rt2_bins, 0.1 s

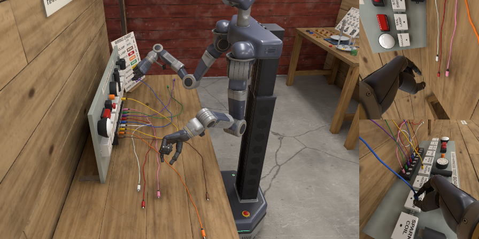R 612 -281 1011, 77 -5 -64, 7 100 0, 2, tips 16 34 125, 16 58 126, 7 45 63, -10 43 57, -22 42 51. L 421 489 971, 33 69 -64, -90 43 0, 12, tips 15 -27 125, 15 -66 125, 6 -44 75, -10 -40 66, -21 -40 59. Base. Camera 424 1415 1733, -5 -85 -52, -100 6 0

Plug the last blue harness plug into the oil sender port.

0 133 130 126 128 128 131 255 128 128 128 128 128 128 128 128 128 128 128 128 128 128 128 128 128 128 128 128 128 222 128 128 128 128 128 128 128 128 128 128 128 128 128 128 128 128 128 128
